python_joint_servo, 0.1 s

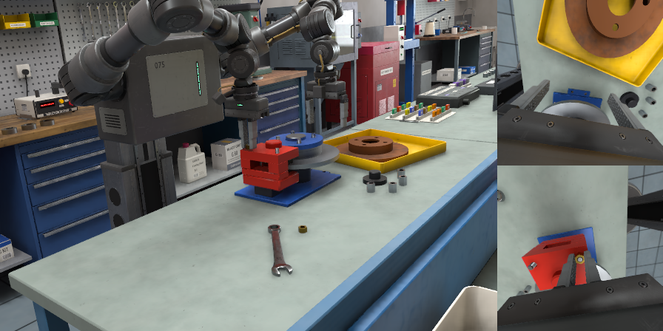R joints 117 0 -102 117 -67 19 116, 383 -2 145, 0 0 -100, -100 -4 0, 16. L joints 125 48 -120 129 -74 16 73, 421 323 142, 0 0 -100, 100 -7 0, 110. Torso joints 710. Base. Camera 1209 -950 459, -63 72 -29, 76 64 -7
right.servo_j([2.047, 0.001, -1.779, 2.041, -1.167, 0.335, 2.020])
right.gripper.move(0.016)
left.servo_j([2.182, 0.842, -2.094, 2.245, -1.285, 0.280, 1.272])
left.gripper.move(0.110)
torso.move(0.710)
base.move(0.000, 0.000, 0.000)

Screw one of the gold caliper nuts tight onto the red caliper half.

right.servo_j([2.018, 0.006, -1.745, 2.039, -1.211, 0.326, 2.473])
right.gripper.move(0.009)
